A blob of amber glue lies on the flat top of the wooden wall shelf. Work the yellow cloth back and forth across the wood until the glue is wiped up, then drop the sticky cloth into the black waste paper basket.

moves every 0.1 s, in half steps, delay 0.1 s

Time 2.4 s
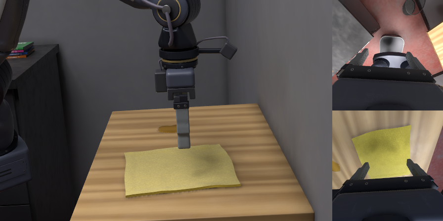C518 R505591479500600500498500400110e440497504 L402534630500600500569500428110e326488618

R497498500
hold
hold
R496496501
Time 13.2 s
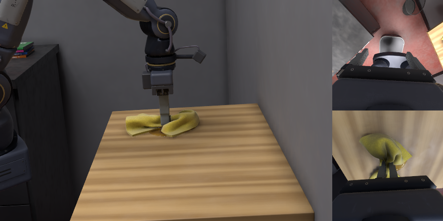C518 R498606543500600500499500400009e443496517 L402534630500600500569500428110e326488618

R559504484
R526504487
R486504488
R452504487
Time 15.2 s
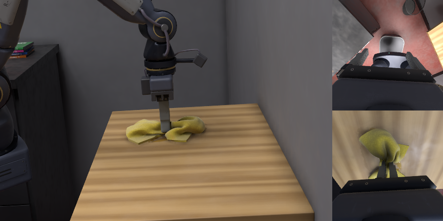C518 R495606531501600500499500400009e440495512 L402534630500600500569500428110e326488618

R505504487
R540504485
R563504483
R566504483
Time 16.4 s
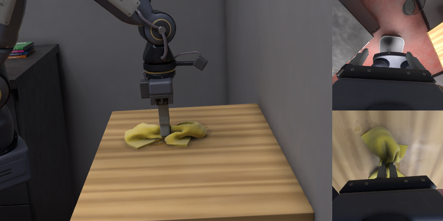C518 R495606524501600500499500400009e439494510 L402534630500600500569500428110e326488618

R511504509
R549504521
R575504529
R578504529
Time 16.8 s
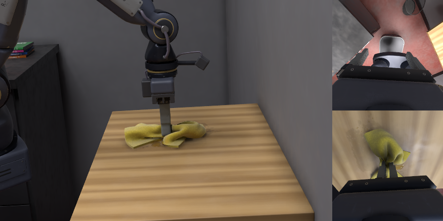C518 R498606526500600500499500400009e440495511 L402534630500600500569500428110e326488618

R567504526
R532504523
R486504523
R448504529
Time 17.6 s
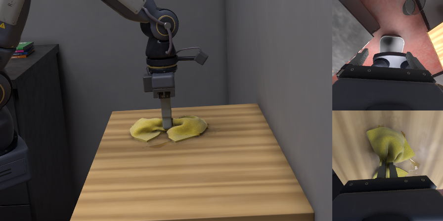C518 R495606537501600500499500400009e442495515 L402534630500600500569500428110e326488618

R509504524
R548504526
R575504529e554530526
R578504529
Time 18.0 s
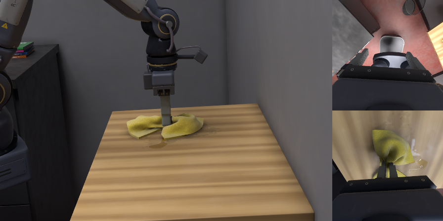C518 R499606543500600500499500400009e443496517 L402534630500600500569500428110e326488618

R570504526
R533504521
R492504521
R458504525
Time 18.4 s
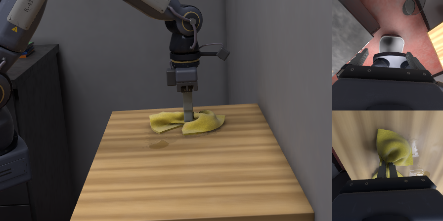C518 R509606547500600500498500400009e451501522 L402534630500600500569500428110e326488618

R436504528
R432504530
R439504526
R458504517
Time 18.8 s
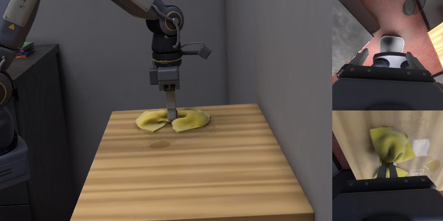C518 R499606553501600500499500400009e446498522 L402534630500600500569500428110e326488618

R477504507
hold
hold
hold
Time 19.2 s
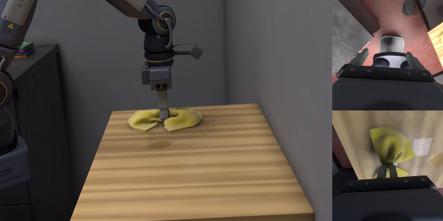C518 R495606554501600500499500400009e444497521 L402534630500600500569500428110e326488618

R494484505
R494462508
R497440514
R498424518
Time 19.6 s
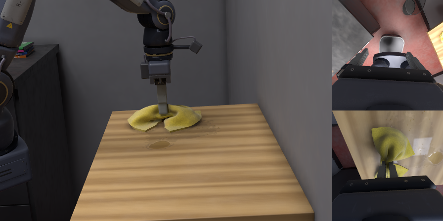C518 R495601555500600500499500400009e443496521 L402534630500600500569500428110e326488618

R496414531
R492416542
R489428559
R488440573
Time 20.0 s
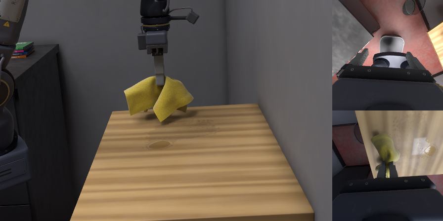C518 R494584562500600500499500400009e438493518 L402534630500600500569500428110e326488618

R485458579
R485472576
R486482564
R488490549
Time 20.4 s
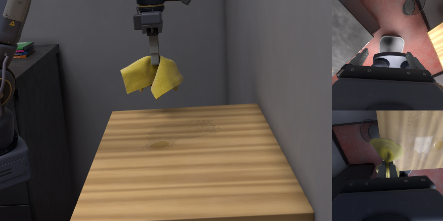C518 R491576578500600500499500400009e439493524 L402534630500600500569500428110e326488618

R493494528
hold
R499498501
hold
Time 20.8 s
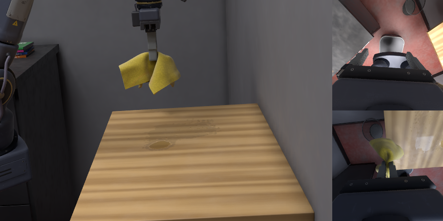C518 R490576583500600500499500400009e440494528 L402534630500600500569500428110e326488618

hold
hold
hold
hold
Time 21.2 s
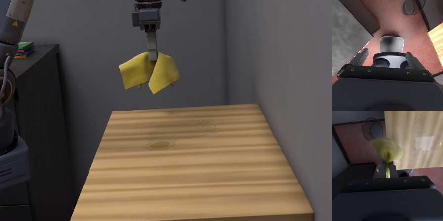C518 R490576583500600500499500400009e440494528 L402534630500600500569500428110e326488618

hold
hold
hold
hold
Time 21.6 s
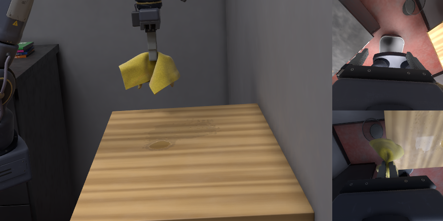C518 R490576583500600500499500400009e440494528 L402534630500600500569500428110e326488618

hold
hold
hold
hold
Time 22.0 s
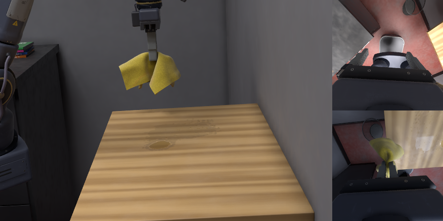C518 R490576583500600500499500400009e440494528 L402534630500600500569500428110e326488618

hold
hold
hold
hold
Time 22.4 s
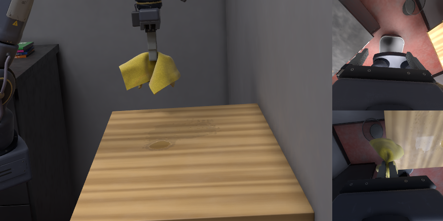C518 R490576583500600500499500400009e440494528 L402534630500600500569500428110e326488618

hold
hold
hold
hold
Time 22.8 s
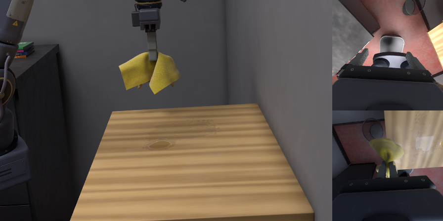C518 R490576583500600500499500400009e440494528 L402534630500600500569500428110e326488618

hold
hold
R498500477
R499502452
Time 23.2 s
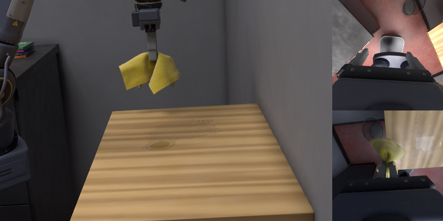C518 R490576583500600500499500400009e440494528 L402534630500600500569500428110e326488618

R500502426
R500504414
R499504401
R499506392
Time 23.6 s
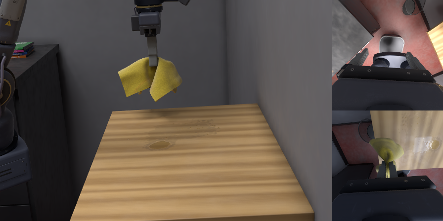C518 R491577568500600500499500400009e436492520 L402534630500600500569500428110e326488618

R501506391
R501506388
R501504388
R499504390
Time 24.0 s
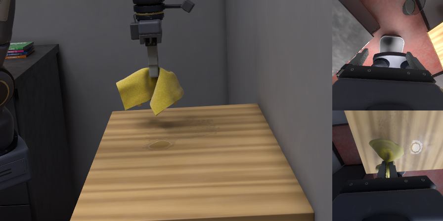C518 R491578545500600500499500400009e429490509 L402534630500600500569500428110e326488618

R499508390
R499512390
R499532398
R500554414
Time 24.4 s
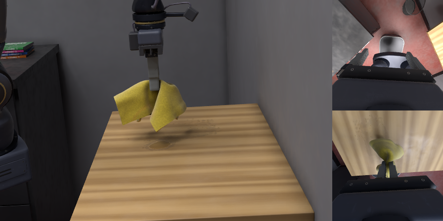C518 R492581523500600500499500400009e423490504 L402534630500600500569500428110e326488618

R500576443
R498586472
R499582490
R497568497
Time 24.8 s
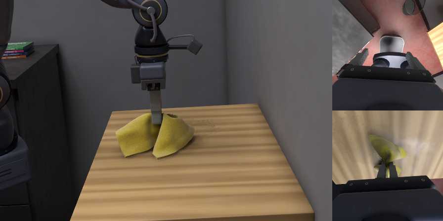C518 R492597513500600500499500400009e428491506 L402534630500600500569500428110e326488618

R497546500
R500530500
R515514502
R531506504
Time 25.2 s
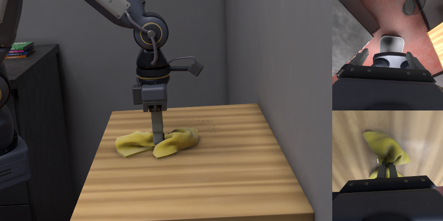C518 R493606512500600500499500400009e435493509 L402534630500600500569500428110e326488618

R542506508
R539504507
R510504508
R474504507
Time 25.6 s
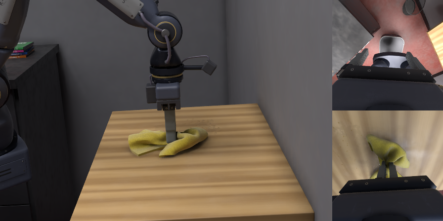C518 R500606514500600500499500400009e441495511 L402534630500600500569500428110e326488618

R441504513
R426504514
R430504512
R446504512
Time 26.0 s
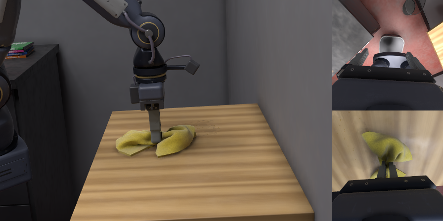C518 R490606516502600500499500400009e434493509 L402534630500600500569500428110e326488618

R483504511
R521504508
R552504509
R568504509
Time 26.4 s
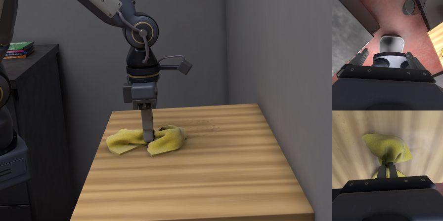C518 R489606517500600500499500400009e432492508 L402534630500600500569500428110e326488618

R565504509
R551504508
R512504508
R476504509
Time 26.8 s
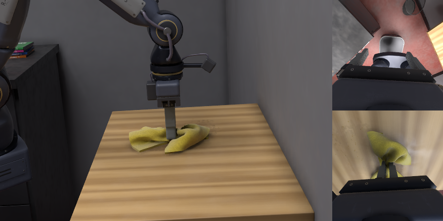C518 R500606519500600500499500400009e441495512 L402534630500600500569500428110e326488618

R441504513
R426504514
R429504514
R444506510
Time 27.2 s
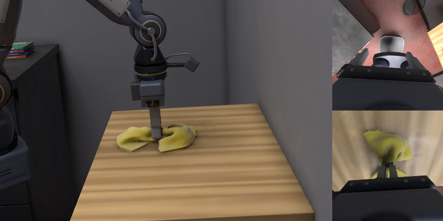C518 R490606522501600500499500400009e435493510 L402534630500600500569500428110e326488618

R483504508
R521504508
R552504509
R569504510
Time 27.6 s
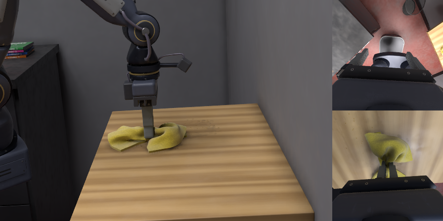C518 R489606523500600500499500400009e433492509 L402534630500600500569500428110e326488618

R566504507
R551504508
R512504508
R476504509
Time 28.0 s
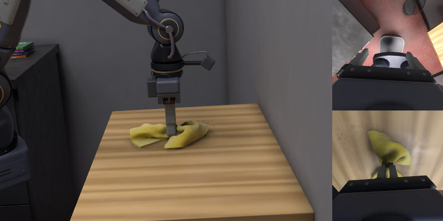C518 R500606525500600500499500400009e442495514 L402534630500600500569500428110e326488618

R441504513
R424504515
R429504514
R446504509
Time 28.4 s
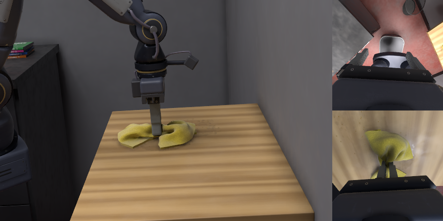C518 R490606527501600500499500400009e436493512 L402534630500600500569500428110e326488618

R483504508
R520504507
R552504509
R568504509
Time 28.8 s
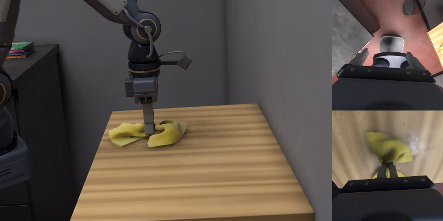C518 R489606529500600500499500400009e434492511 L402534630500600500569500428110e326488618

R565504509
R549504506
R512504508
R476504509
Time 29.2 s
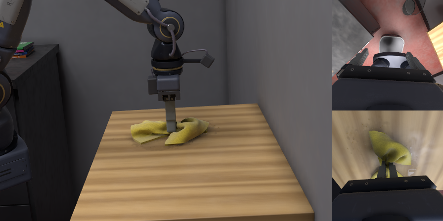C518 R500606531500600500499500400009e442496516 L402534630500600500569500428110e326488618

R443504512
R427504512
R427504512
R446504512
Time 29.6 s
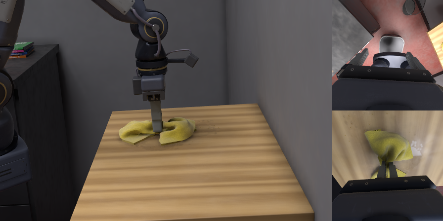C518 R490606533501600500499500400009e437493514 L402534630500600500569500428110e326488618

R481504509
R521504508
R552504509
R569504510
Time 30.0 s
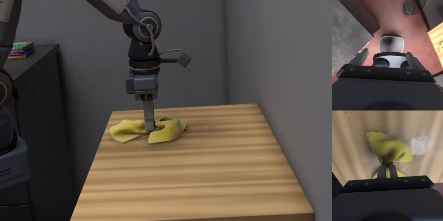C518 R489606535500600500499500400009e435492513 L402534630500600500569500428110e326488618

R565504509
R551504505
R531504501
hold
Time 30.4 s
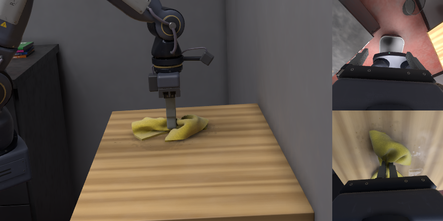C518 R501606537500600500499500400009e443496518 L402534630500600500569500428110e326488618

hold
R500504500
hold
hold
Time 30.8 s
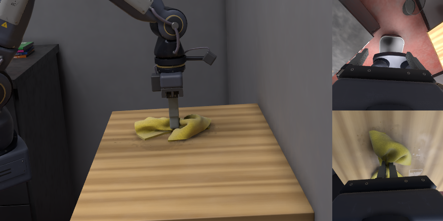C518 R501606537500600500499500400009e444496519 L402534630500600500569500428110e326488618

R500486503
R500462506
R499436514
R498418521
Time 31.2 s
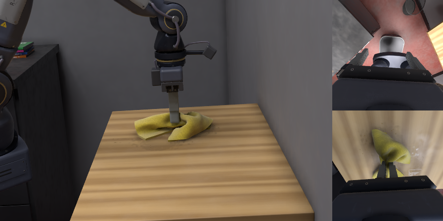C518 R502601538500600500499500400009e442496518 L402534630500600500569500428110e326488618

R491408538
R488410555
R482426576
R478446591
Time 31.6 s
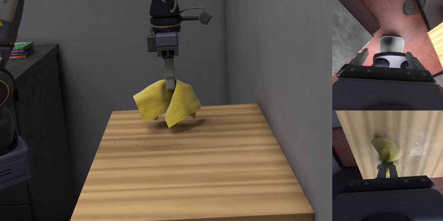C518 R500583546501600500499500400009e436492516 L402534630500600500569500428110e326488618

R473466604
R471480605
R471488602
R473492592
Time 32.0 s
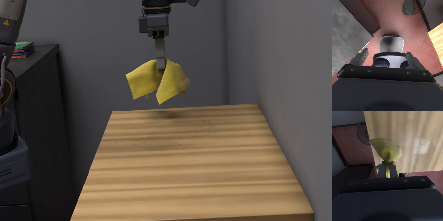C518 R495577567500600499499499400009e436492521 L402534630500600500569500428110e326488618

R477492578
R482494560
R488496538
hold
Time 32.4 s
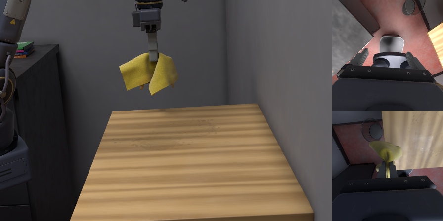C518 R490576582500600500499500400009e438493528 L402534630500600500569500428110e326488618

hold
hold
hold
hold
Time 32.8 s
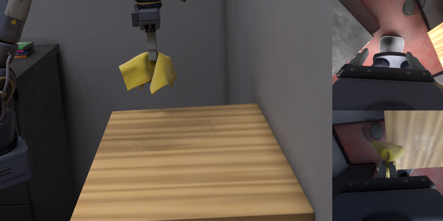C518 R490576583500600500499500400009e438493530 L402534630500600500569500428110e326488618

R500498497
hold
hold
hold
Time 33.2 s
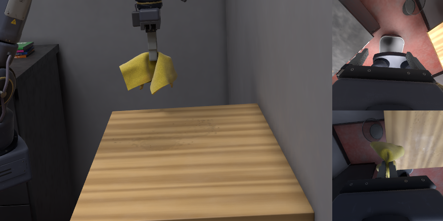C518 R490576583500600500499500400009e438493529 L402534630500600500569500428110e326488618

hold
hold
hold
hold
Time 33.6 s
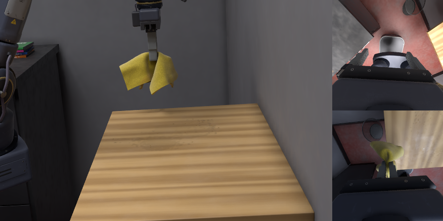C518 R490576583500600500499500400009e438493529 L402534630500600500569500428110e326488618

hold
hold
hold
hold
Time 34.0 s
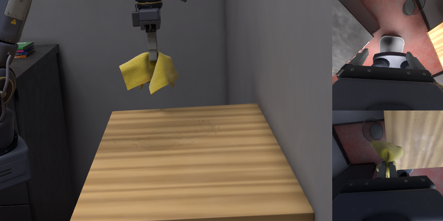C518 R490576583500600500499500400009e438493529 L402534630500600500569500428110e326488618

hold
hold
hold
hold
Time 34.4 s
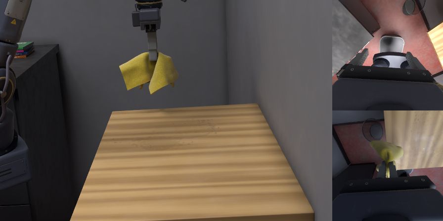C518 R490576583500600500499500400009e438493529 L402534630500600500569500428110e326488618

hold
hold
hold
hold
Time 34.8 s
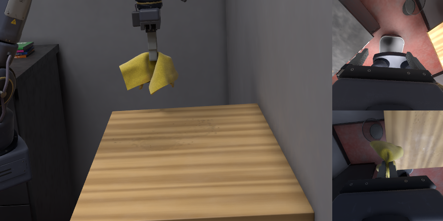C518 R490576583500600500499500400009e438493529 L402534630500600500569500428110e326488618

R512502519501500499500
R526504541502496496500
R540508561505494493500
R548508573506492492500
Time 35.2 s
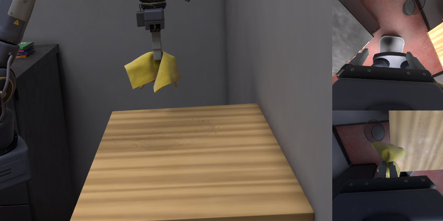C518 R494576589502600501500501400009e440495533 L402534630500600500569500428110e326488618

R554514583508490490500
R557522589506490489500
R558536588506490489500
R556550585508490488500
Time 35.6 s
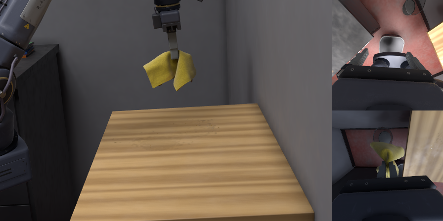C518 R505580606508600505507505400009e447502546 L402534630500600500569500428110e326488618

R549566572508490488500
R541580563508490488500
R533592548509490489500
R525602537509488489500
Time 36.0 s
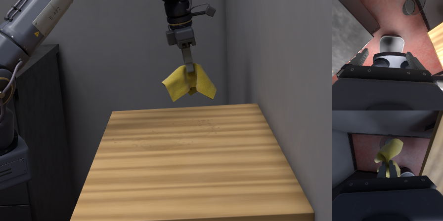C518 R515595621515598510514508401008e454514559 L402534630500600500569500428110e325488618

R515604522508488488500
R508608512508490488500
R504612507508490490500
R504608504508488490500
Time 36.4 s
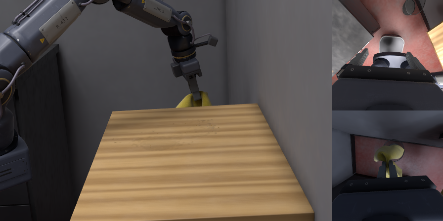C518 R518617626521596516522512403008e459523564 L402534630500600500569500428110e325488618

R503610503506488489500
R501612501506490489500
R501610501
R500606503
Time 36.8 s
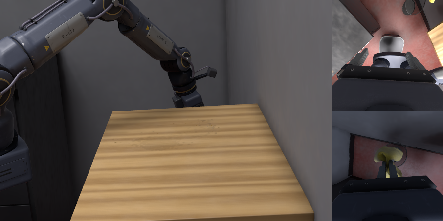C518 R519641626526594522529514405008e463534568 L402534630500600500569500428110e325488618

R500592503
R500578500
R500556500
R499540499
